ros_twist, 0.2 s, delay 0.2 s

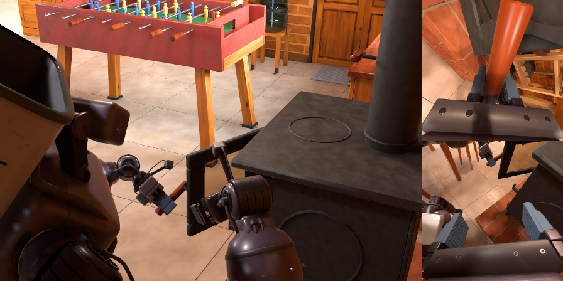R 529 -5 647, 0 83 -56, 96 17 24, 94. L 527 433 361, 58 -57 -58, -10 -76 64, 24. Camera 216 -876 1236, 29 85 -44, 95 -32 1

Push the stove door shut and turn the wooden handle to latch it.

right_twist: {linear: {x: 0.000, y: 0.000, z: 0.000}, angular: {x: 0.00, y: 0.00, z: 0.00}}
right_gripper: {position: 0.094}
left_twist: {linear: {x: 0.090, y: -0.198, z: 0.001}, angular: {x: 0.01, y: 0.04, z: 0.47}}
left_gripper: {position: 0.000}
